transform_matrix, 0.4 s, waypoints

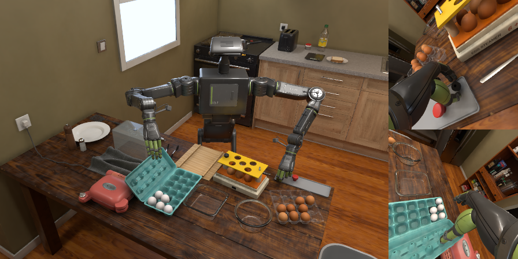R 523 -350 1056, 0 1 -100, 96 30 0, 96, tips 15 -12 123, 21 106 124, 4 106 125, -13 107 122, -28 104 102. L 408 318 794, -1 0 -100, -87 50 1, 37, tips 14 -21 124, 23 -73 125, 7 -73 125, -10 -40 66, -22 -39 59. Base. Camera 1746 -165 1910, -86 0 -52, -1 100 1
right matrix: -0.296 0.955 0.001 0.523 0.955 0.296 0.009 -0.350 0.009 0.004 -1.000 1.056; gripper: 0.096; thumb: 0.015 -0.012 0.123; index: 0.021 0.106 0.124; middle: 0.004 0.106 0.125; ring: -0.013 0.107 0.122; little: -0.028 0.104 0.102
left matrix: -0.500 -0.866 -0.006 0.408 -0.866 0.500 0.000 0.318 0.003 0.005 -1.000 0.794; gripper: 0.037; thumb: 0.014 -0.021 0.124; index: 0.023 -0.073 0.125; middle: 0.007 -0.073 0.125; ring: -0.010 -0.040 0.066; little: -0.022 -0.039 0.059
base: 0.000 0.000 0.000

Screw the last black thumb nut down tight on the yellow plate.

right matrix: -0.296 0.955 0.001 0.523 0.955 0.296 0.010 -0.350 0.009 0.004 -1.000 1.056
left matrix: -0.500 -0.866 -0.005 0.408 -0.866 0.500 0.001 0.318 0.001 0.004 -1.000 0.791; gripper: 0.032; thumb: 0.015 -0.026 0.124; index: 0.023 -0.069 0.125; middle: 0.007 -0.069 0.125; little: -0.021 -0.039 0.058
